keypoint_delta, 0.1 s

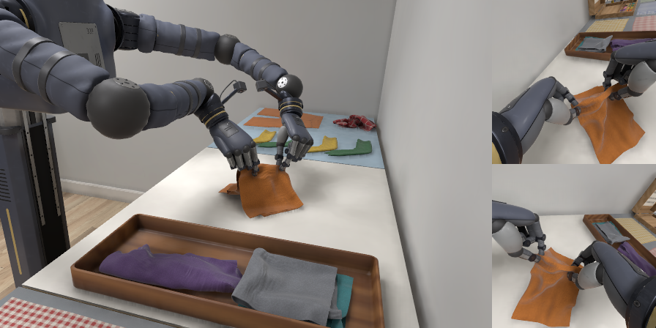R 24 314 819, 32 93 19, 54 -2 -84, 0, tips 15 40 123, 16 57 124, 6 45 63, -10 43 56, -22 42 51. L 100 313 863, -32 93 -19, -50 0 87, 0, tips 16 -41 123, 16 -57 124, 6 -45 63, -10 -43 56, -22 -42 51. Base. Camera 401, 1 34 94, 100 -4 0

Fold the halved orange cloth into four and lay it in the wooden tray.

R501472497499501499500500499t502512496i503487495m500500500r499500500l501499500 L498471499502501496502500496t501487495i502513495m500500501r500500500l500500500 B500500500
